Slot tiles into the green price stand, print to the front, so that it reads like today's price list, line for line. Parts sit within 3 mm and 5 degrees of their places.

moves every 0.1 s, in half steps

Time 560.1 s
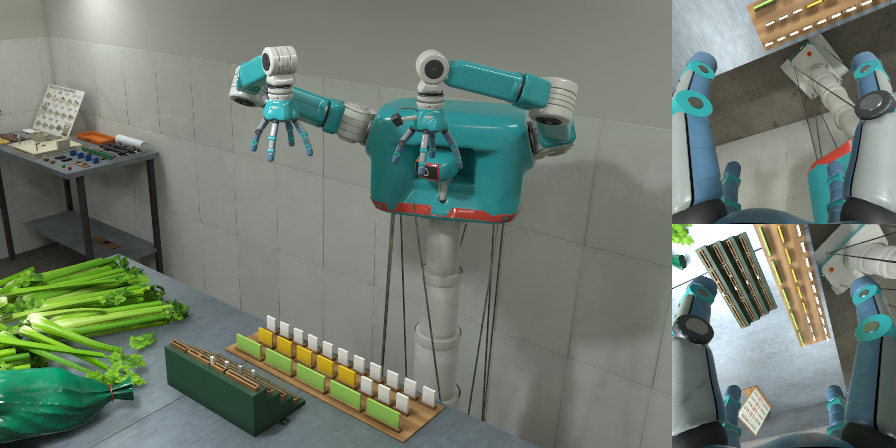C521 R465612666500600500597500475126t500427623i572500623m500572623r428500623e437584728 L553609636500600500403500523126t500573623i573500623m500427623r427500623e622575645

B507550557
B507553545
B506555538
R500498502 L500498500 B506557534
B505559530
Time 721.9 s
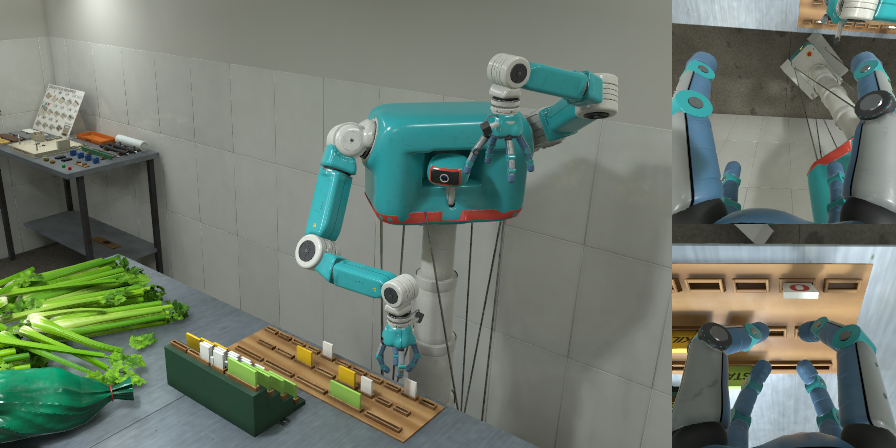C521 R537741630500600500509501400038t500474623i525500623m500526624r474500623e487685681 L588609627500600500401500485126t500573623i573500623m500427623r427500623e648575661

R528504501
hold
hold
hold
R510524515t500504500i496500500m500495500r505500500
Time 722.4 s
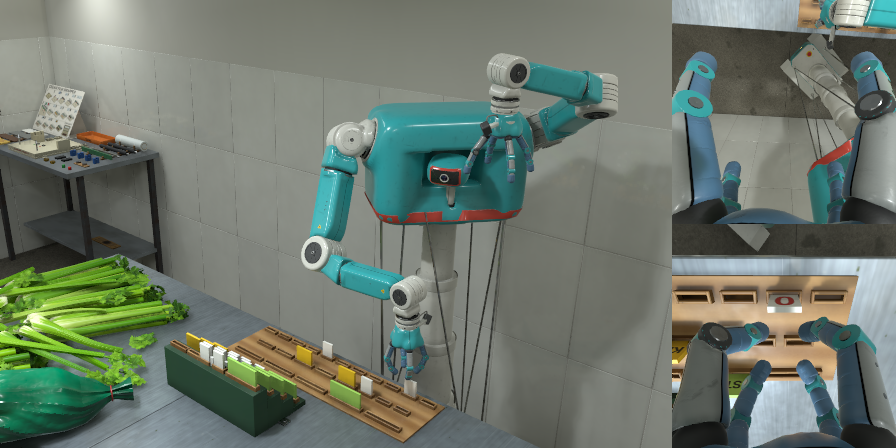C521 R541742630500600500509500400038t500474623i525500623m500526624r474500623e490686681 L588609627500600500401500485126t500573623i573500623m500427623r427500623e648575661

R521548528t500505500i495500500m500494500
R519552526i495500500m500494500r505500500
R510540515t500505500i495500500m500494500r506500500
R503530506t500505500i495500500m500494500r506500500
R500522502t500505500i495500500m500494500r506500500
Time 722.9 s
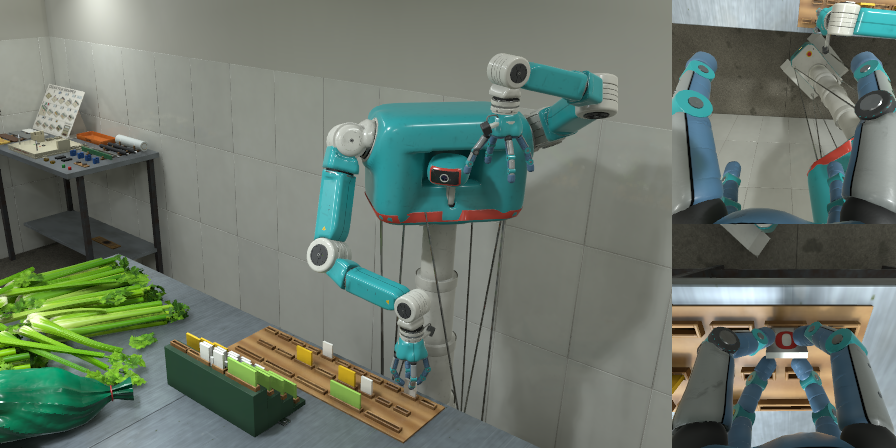C521 R545754635500600500509500400023t500481623i519500623m500518624r482500624e493688684 L588609627500600500401500485126t500573623i573500623m500427623r427500623e648575661

R500512502t500505500i494500499m500494499r506500499
Rt500505500i494500499m500493499r506500499
Rt500505500i495500500m500494500r506500500
R498498500t500505500i496500500m500495500
Rt500501499i499500499m500498498r501500499
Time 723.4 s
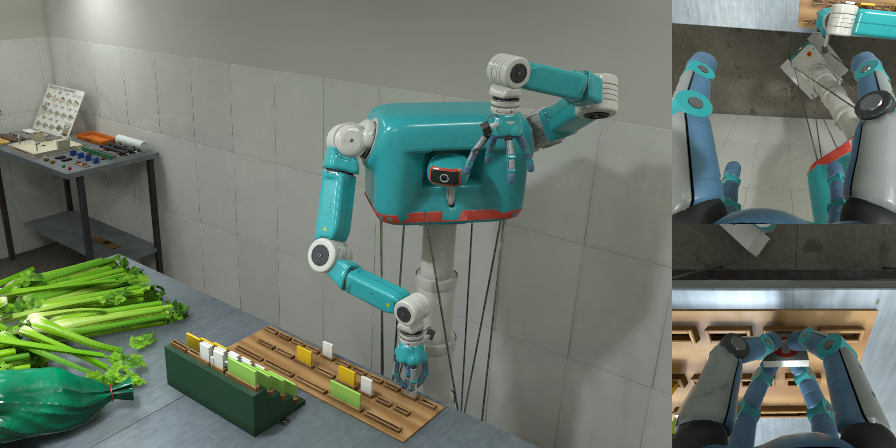C521 R545755635500600500509500400010t500487623i513500623m500511624r488500624e494688684 L588609627500600500401500485126t500573623i573500623m500427623r427500623e648575661

R500496500t500512492i482500488m500480487r518500488
R500482502t500523482i468500473m500467471r532500472
R498462502t500529476i462500462m500461460r538500461
R492446503i463500464r536500464
R482434502t500526479r536500464
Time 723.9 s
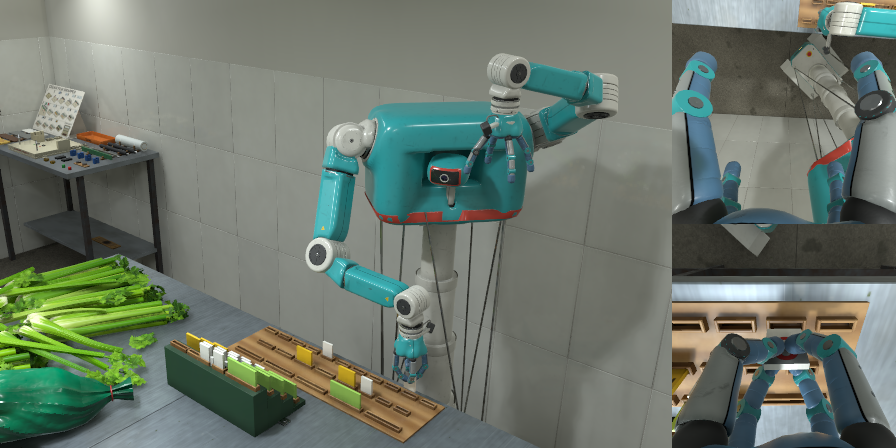C521 R544749635500600500509500400004t500491621i510500621m500509622r491500621e492688684 L588609627500600500401500485126t500573623i573500623m500427623r427500623e648575661

R452436504498500500500
R422446503
R406460505
R400468504498500500500
R398472502
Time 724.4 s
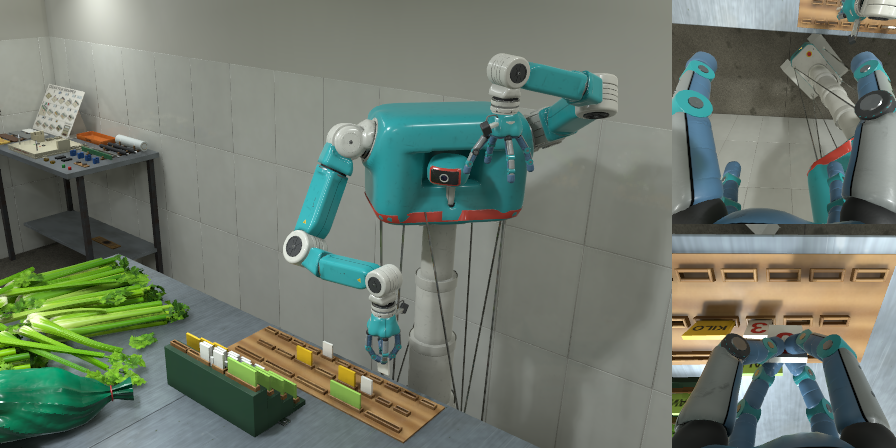C521 R524736636500600499509499400004t500491621i510500621m500509622r491500621e475684689 L588609627500600500401500485126t500573623i573500623m500427623r427500623e648575661

R398474502
R398474504
R398474504498500500500
R396474504
R396474504
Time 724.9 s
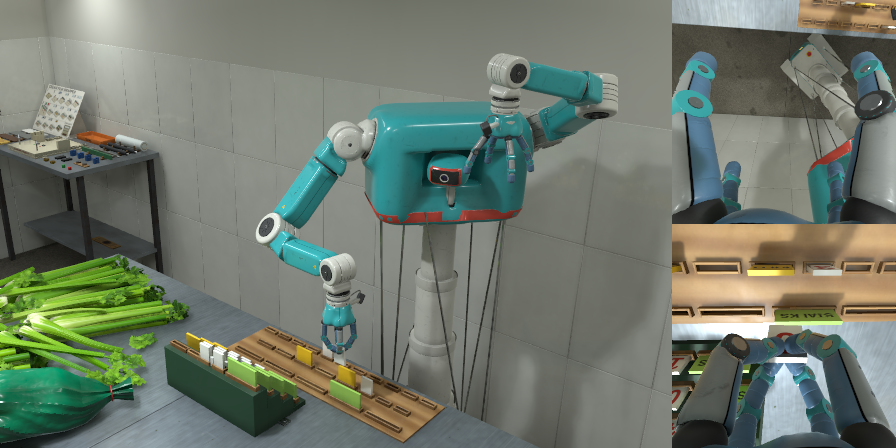C521 R496730636500600498509498400004t500491621i510500621m500509622r491500621e456676698 L588609627500600500401500485126t500573623i573500623m500427623r427500623e648575661

R398472504
R400472502498498500500
R398474502
R398474504
R396474504
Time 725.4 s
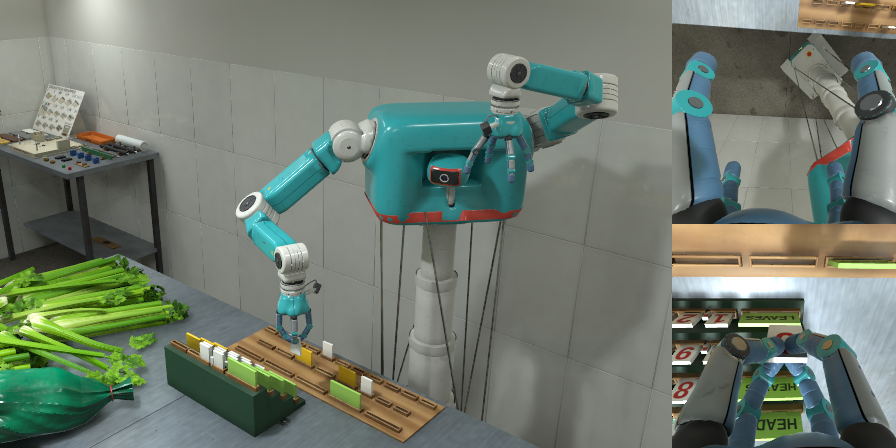C521 R469723637501600497510497400004t500491621i510500621m500509622r491500621e443664706 L588609627500600500401500485126t500573623i573500623m500427623r427500623e648575661

R398472504498500500500t500525481i463501464m500462460
R398472502
R398474504498500500500
R398474504
R398474504
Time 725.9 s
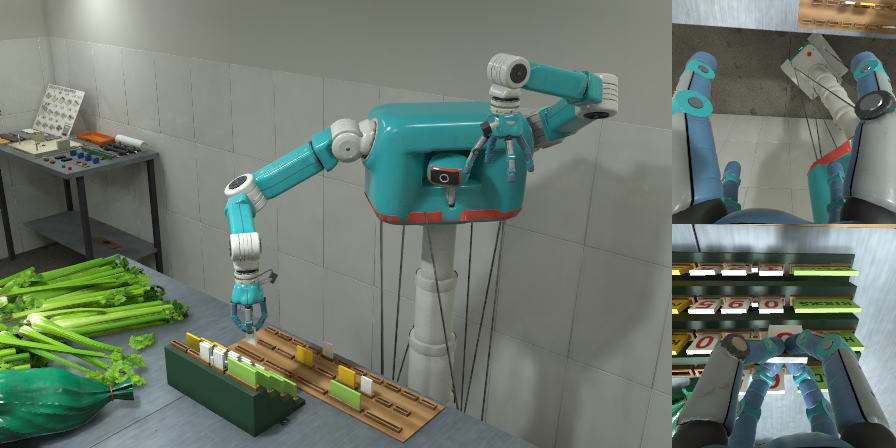C521 R441716638501600496510496401004t500491621i510500621m500509622r491500621e435653711 L588609627500600500401500485126t500573623i573500623m500427623r427500623e648575661

R398474502498500500500i463501463m500462459r536501463
R398474504i463501463r536501463
R398474504498500502500i463501464r536501463
R402482503i463501464r536501463
R428516502i463501464r536501463
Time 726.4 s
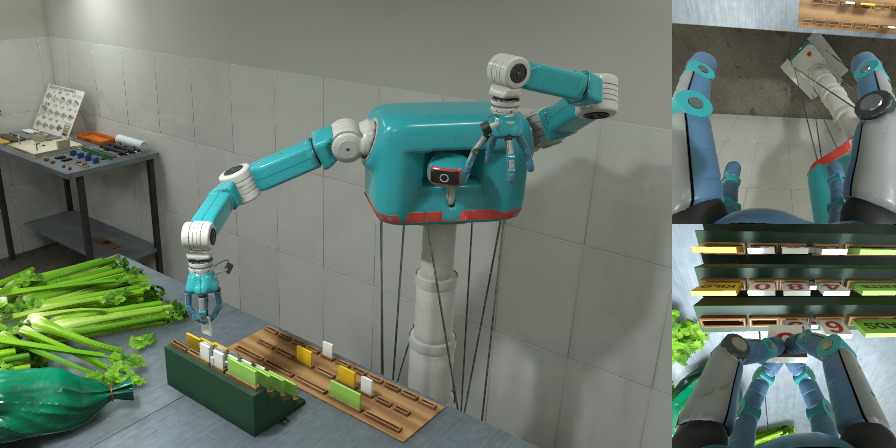C521 R414710638501600495510495401004t500491621i510500621m500509622r491500621e432646710 L588609627500600500401500485126t500573623i573500623m500427623r427500623e648575661

R460548503498500500500i463501464r536501463
R484554502t500524481i463501463r536501463
R496542502i463501463r536501463
R500522502i463502464r536502463
R500506502i463502464r536502463
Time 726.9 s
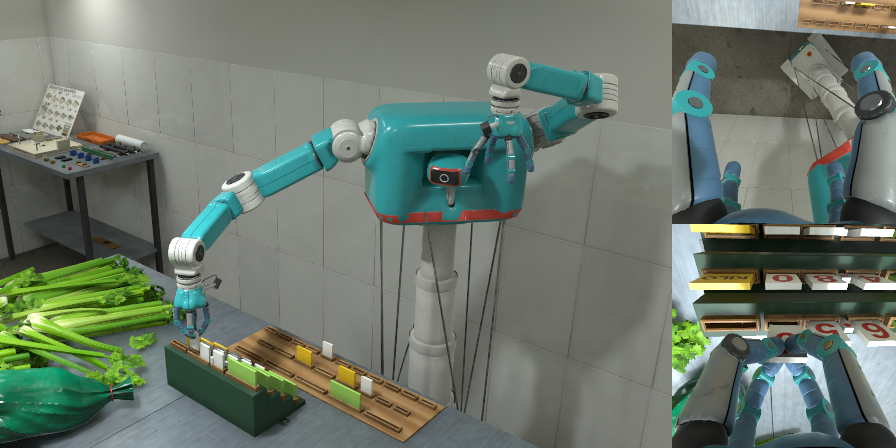C521 R408722639501600494510494401004t500491621i510500621m500509622r491500621e434651707 L588609627500600500401500485126t500573623i573500623m500427623r427500623e648575661

Ri463502463r536502463
Ri463502463r536502463
Ri463502463r536502463
R500498500505500506500i463502463r536502463
R502498498507498511500i463502463r536502463
R502498498i463502463r536502463
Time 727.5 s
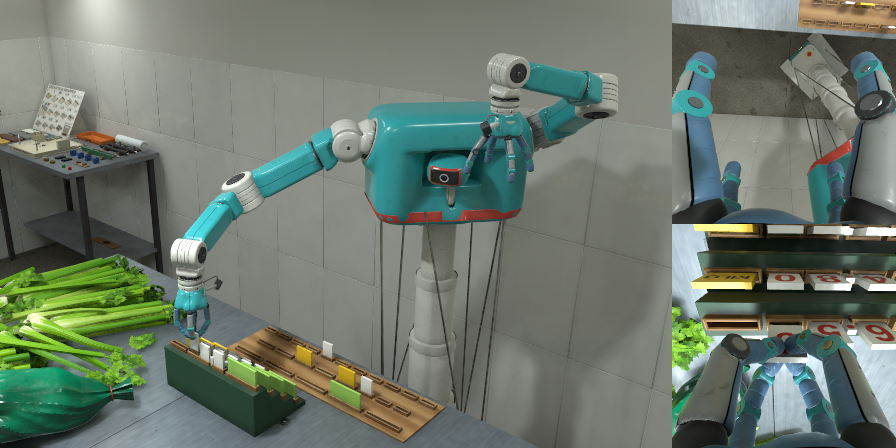C521 R408722638497600497511497401004t500491621i510500621m500509622r491500621e434651706 L588609627500600500401500485126t500573623i573500623m500427623r427500623e648575661

R500502502i463502463m500461458r536502463
R498510502t500524482i463502463r536502463
R498514502i463502463r536502463
R500516502i463502463r536502463
R502516500i463502463r536502463
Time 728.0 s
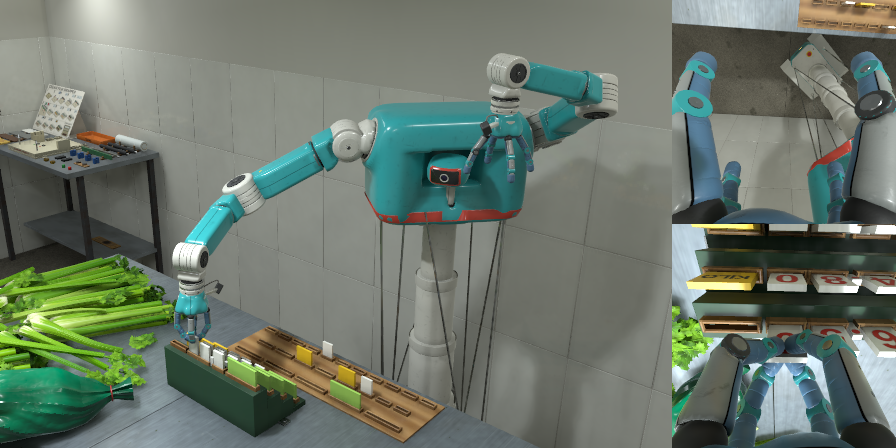C521 R408725638496600497511498401004t500491621i510500621m500509622r491500621e435652705 L588609627500600500401500485126t500573623i573500623m500427623r427500623e648575661

R502512502i463502463r536502463
Ri463502463r536502463
Ri463502463r536502463
Ri463502463r536502463
Rt500519487i469502474m501467470r530502474
Rt500507496i488501493m500487492r512501493
